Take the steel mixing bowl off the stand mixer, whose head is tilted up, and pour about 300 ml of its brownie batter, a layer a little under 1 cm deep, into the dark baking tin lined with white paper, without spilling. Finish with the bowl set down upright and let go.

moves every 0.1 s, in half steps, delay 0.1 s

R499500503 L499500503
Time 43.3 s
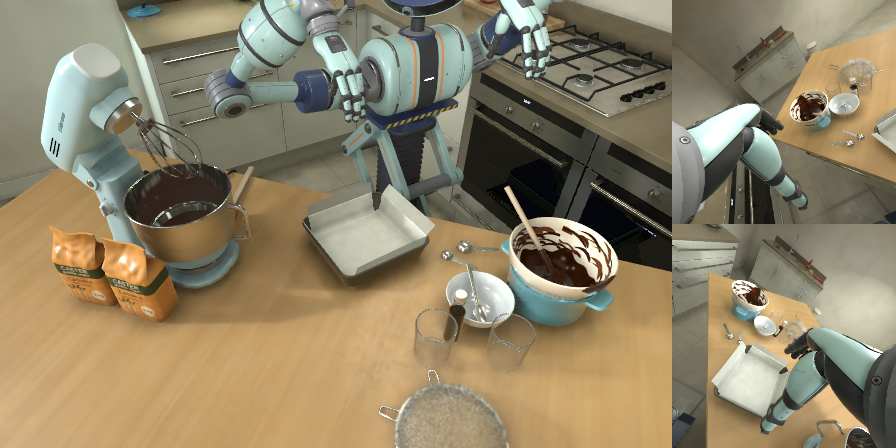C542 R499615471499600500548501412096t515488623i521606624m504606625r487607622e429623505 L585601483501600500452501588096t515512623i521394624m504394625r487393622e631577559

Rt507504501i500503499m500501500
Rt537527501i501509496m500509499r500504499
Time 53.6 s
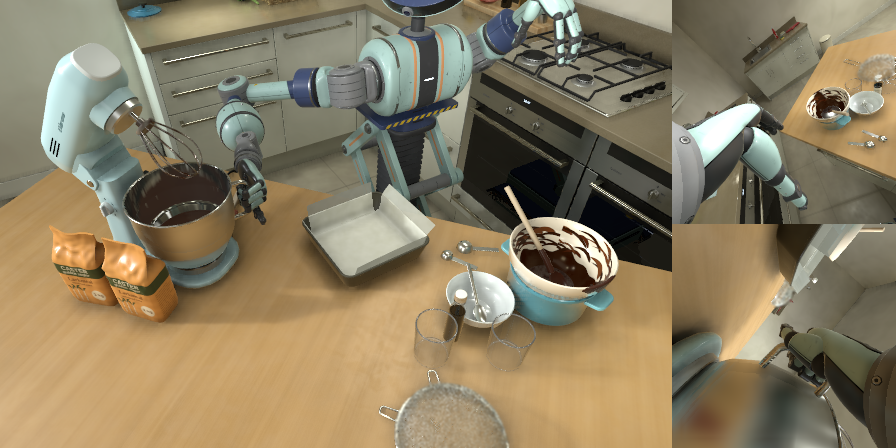C542 R436661441447500415585500447000t554600578i523549561m505547559r488547559e417659575 L598596485501600501445500584096t515512623i521394624m504394625r487393622e636578564

Ri501501497m500501496r500501497
R495498503501498502500i501501497r500501497
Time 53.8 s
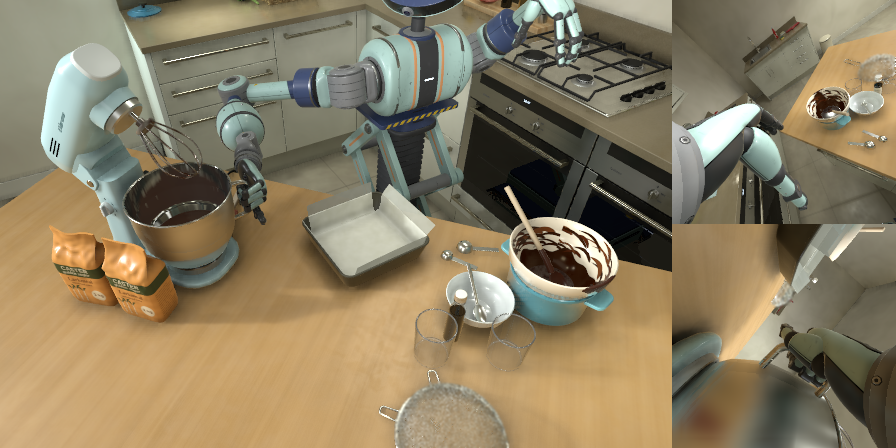C542 R436661441447500416584500447000t554600578i522549560m505547558r488547559e417659575 L599596485501600501445500584096t515512623i521394624m504394625r487393622e636578564

R498494504502498503500i500501497m500502496
R498488504503498505500i500501497m500502496r500501497
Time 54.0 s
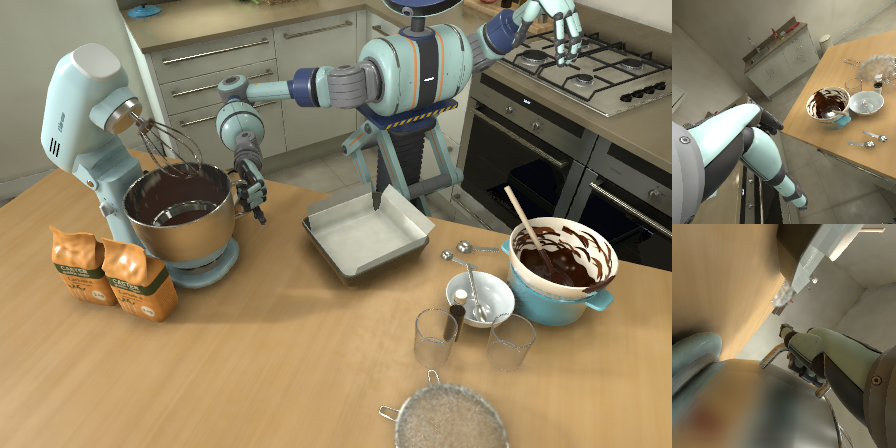C542 R436660441447500415585501447000t554600578i523548559m505546556r488546558e417658575 L599596485501600501445500584096t515512623i521394624m504394625r487393622e636578564

R499482503507496508500t502500500i500501497
R502474503508494509500t504499501i500501497m500502497r499501497
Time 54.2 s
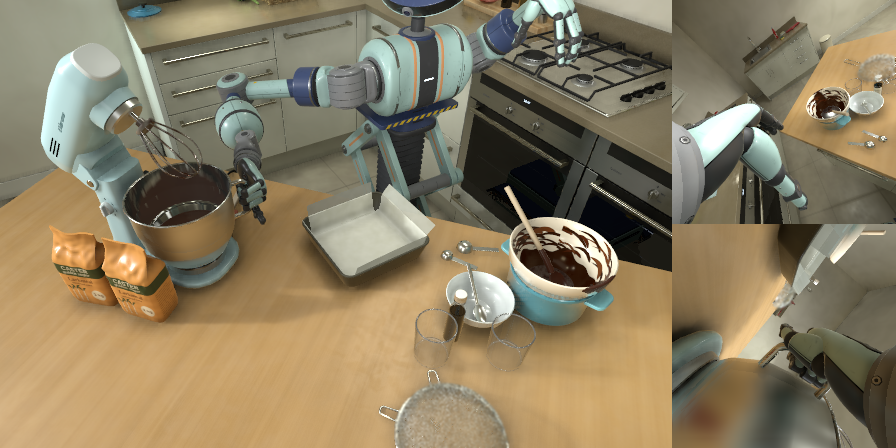C542 R436660441447501415585503447000t555600578i523547558m505546555r488546557e416655575 L598596485501600501445500584096t515512623i521394624m504394625r487393622e636578564

R507470503511492510500t506497502r499501497
R509466504512492512500t506496502
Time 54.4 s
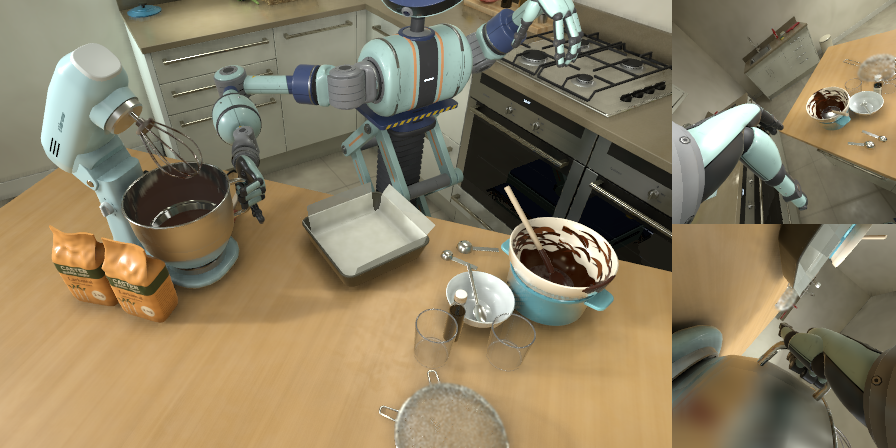C542 R435658440448502414586508449000t558599578i523547557m505545554r488545556e416649575 L598596484501600501445500584096t515512623i521394624m504394625r487393622e636578564

R514464503510492513500r500501497
R526462505507492512500r500502496
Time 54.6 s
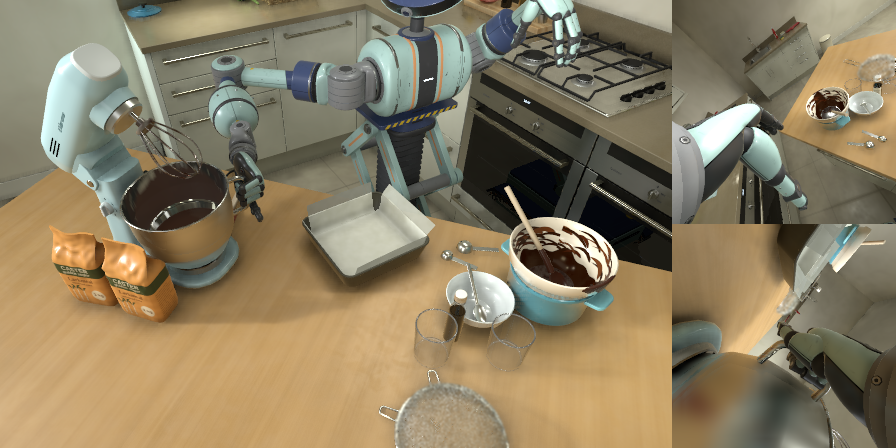C542 R435657440451505413586512451000t561598577i523547557m505545554r488544556e415640574 L598596484501600501445500584096t515512623i521394624m504394625r487393622e636578564

R537462503506494510500
R547464500504498507500t502498503
